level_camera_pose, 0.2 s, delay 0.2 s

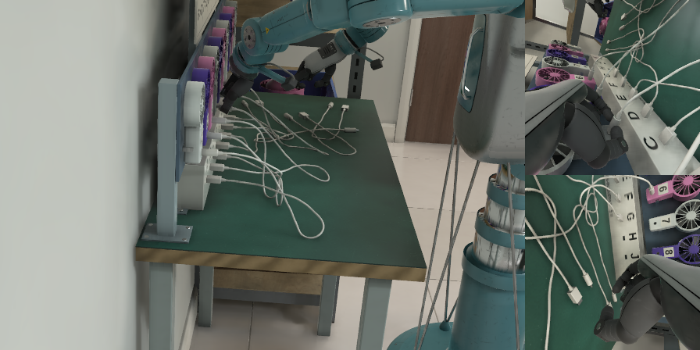R 146 528 1831, -22 86 47, -90 0 -43, 15, tips 17 26 106, 18 68 107, 7 43 74. L -53 472 1439, -48 88 1, -4 -1 -100, 5, tips 19 -33 107, 18 -60 107, 6 -46 62. Base. Camera 605, 2 39 92, 100 -6 0
R537632708478586547410500457015t500500500i500500500m500500500 L487618610452588501496499400005t500500500i500500500m500500500 B500500500

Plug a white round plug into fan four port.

Ri501499500 L488618610452588501496499400008t499503499i499497500m500502508
